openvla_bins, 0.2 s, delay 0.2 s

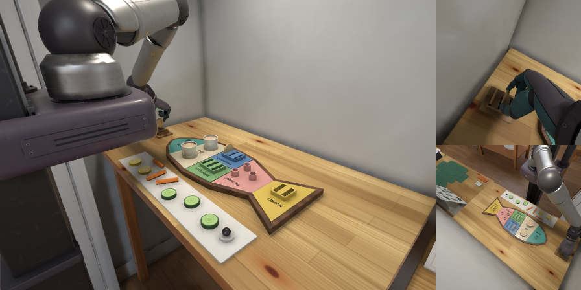R -277 -116 1129, -16 80 58, 74 -29 61, 20, tips 15 22 124, 15 71 125, 6 44 66, -9 40 59, -21 40 53. Base. Camera 413, -2 -91 -40

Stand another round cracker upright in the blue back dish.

151 125 104 132 126 132 14 128 128 128 128 128 128 128 128 128 128 129 127 128 128 128 128 128 128
